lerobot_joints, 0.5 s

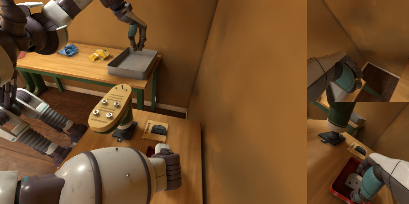R joints -50 128 53 89 139 -43 -76, 735 -269 24, -1 0 -100, 14 99 0, 66, tips 21 16 153, 30 101 155, 6 103 154. L joints 164 40 -112 128 93 -103 131, 582 158 388, 0 1 -100, -59 -81 -1, 7, tips 20 -43 153, 34 -67 155, 9 -72 155. Torso joints 388. Camera 699 -571 632, -2 77 -64, 100 6 5
{"right_j1.pos": -50.2, "right_j2.pos": 128.1, "right_j3.pos": 53.4, "right_j4.pos": 88.9, "right_j5.pos": 139.2, "right_j6.pos": -42.9, "right_j7.pos": -75.6, "right_grip.pos": 56, "right_thumb_x.pos": 21.2, "right_thumb_y.pos": 15.6, "right_thumb_z.pos": 153.0, "right_index_x.pos": 30.1, "right_index_y.pos": 100.9, "right_index_z.pos": 154.7, "right_middle_x.pos": 6.1, "right_middle_y.pos": 103.5, "right_middle_z.pos": 154.2, "left_j1.pos": 163.7, "left_j2.pos": 40.2, "left_j3.pos": -111.7, "left_j4.pos": 127.5, "left_j5.pos": 92.8, "left_j6.pos": -103.4, "left_j7.pos": 131.3, "left_grip.pos": 5, "left_thumb_x.pos": 19.9, "left_thumb_y.pos": -42.6, "left_thumb_z.pos": 152.8, "left_index_x.pos": 34.0, "left_index_y.pos": -67.3, "left_index_z.pos": 154.6, "left_middle_x.pos": 8.7, "left_middle_y.pos": -71.7, "left_middle_z.pos": 154.9, "t1.pos": 387.6}

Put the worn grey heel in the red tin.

{"right_j1.pos": -47.1, "right_j2.pos": 127.8, "right_j3.pos": 52.0, "right_j4.pos": 90.1, "right_j5.pos": 139.6, "right_j6.pos": -43.8, "right_j7.pos": -74.5, "right_grip.pos": 54, "right_thumb_x.pos": 21.3, "right_thumb_y.pos": 15.0, "right_thumb_z.pos": 153.0, "right_index_x.pos": 29.7, "right_index_y.pos": 99.7, "right_index_z.pos": 154.7, "right_middle_x.pos": 6.3, "right_middle_y.pos": 100.9, "right_middle_z.pos": 154.2, "left_j1.pos": 163.7, "left_j2.pos": 40.3, "left_j3.pos": -111.6, "left_j4.pos": 127.6, "left_j5.pos": 92.8, "left_j6.pos": -103.4, "left_j7.pos": 131.3, "left_grip.pos": 0, "left_thumb_x.pos": 22.9, "left_thumb_y.pos": -56.6, "left_thumb_z.pos": 148.8, "left_index_x.pos": 31.7, "left_index_y.pos": -58.5, "left_index_z.pos": 151.3, "left_middle_x.pos": 8.2, "left_middle_y.pos": -64.0, "left_middle_z.pos": 151.5, "t1.pos": 387.6}
